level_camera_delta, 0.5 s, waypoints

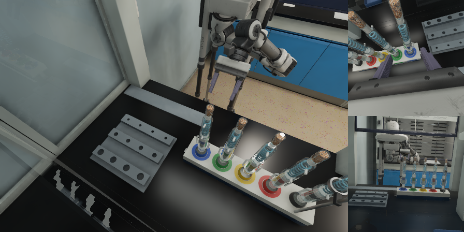R 152 481 432, -36 70 -61, -86 0 51, 70. Base. Camera 862, -4 82 57, 100 4 0

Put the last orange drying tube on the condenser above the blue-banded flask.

R507503512501500500500 B500500500
